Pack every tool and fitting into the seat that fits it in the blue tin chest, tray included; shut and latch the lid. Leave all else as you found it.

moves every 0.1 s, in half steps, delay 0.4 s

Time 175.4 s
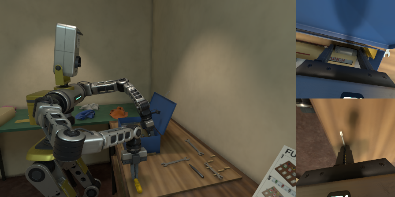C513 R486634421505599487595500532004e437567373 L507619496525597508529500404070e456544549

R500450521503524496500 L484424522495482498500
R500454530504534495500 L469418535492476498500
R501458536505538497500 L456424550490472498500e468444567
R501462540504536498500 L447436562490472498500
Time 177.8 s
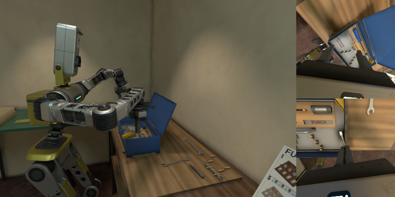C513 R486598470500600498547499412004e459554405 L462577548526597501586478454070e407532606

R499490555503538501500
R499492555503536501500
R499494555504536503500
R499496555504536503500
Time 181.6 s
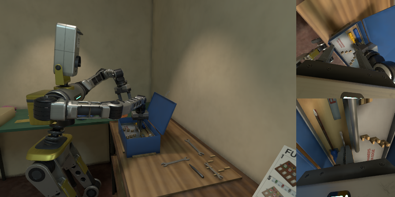C513 R486619531496599513404500470004e456564459 L462577548526597501586478454070e406532607

R500486500
R499460498499502498500
R499432489498504496500
R497412477497504495500
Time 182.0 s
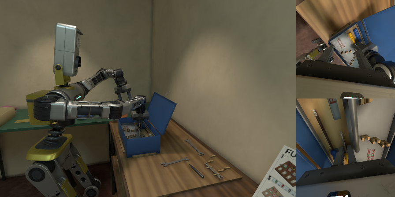C513 R486619531496599513404500470013e456564459 L462577548526597501586478454070e406532607

R495410457497506495500
R491418437497506495500
R487434421497506495500
R484452409496506493500
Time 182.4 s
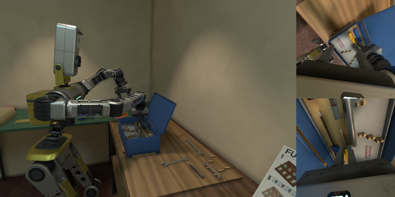C513 R486611530498599513404501472013e457559457 L462577548526597501586478454070e406532607

R482466401496508493500
R482478397497508495500
R482484394497506495500
R482486394497506495500
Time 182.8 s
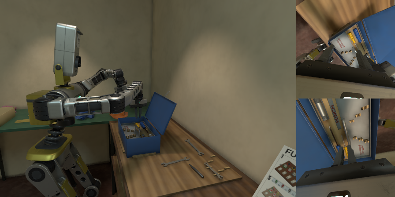C513 R484593517503599511403506476013e462551443 L462577548526597501586478454070e406532607

R482486394495506496500
R482486394495506496500
R482486394496506493500
R482486394496508493500e456484404
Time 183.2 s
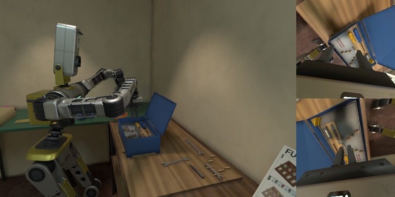C513 R479586492511599509402512482013e462548415 L462577548526597501586478454070e406532607

R482486394497508495500e447480408
R482486397497506495500
R483486396497506495500
R482486394497506495500
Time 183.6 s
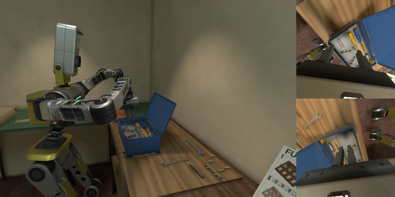C513 R476583472516599506402516486013e457548399 L462577548526597501586478454070e406532607

R482486398499506494500
R483486407499506494500
R488490434497504495500
R496496471
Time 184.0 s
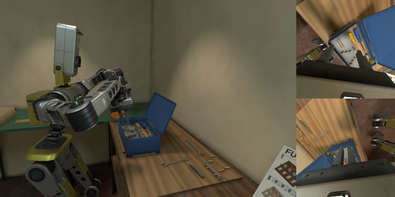C513 R472580449521598504403521491013e444546379 L462577548526597501586478454070e406532607

hold
hold
hold
B500500501
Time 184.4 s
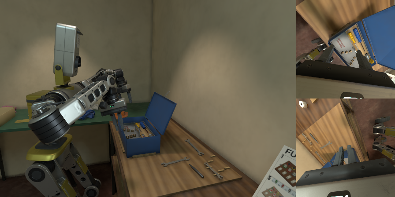C513 R468577429526597502404526494013e428548365 L461577548526597501586478454070e406532607

B500500506
B500500512
B500500518
B500500523
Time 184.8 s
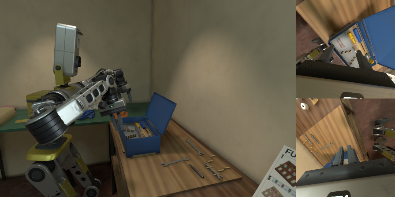C513 R468577428526597502404526494013e427548365 L462577548526597501586478454070e406532607

L498500501 B500500529
R501500502 L498500501500498500500 B500500535
B500500541
B500500546
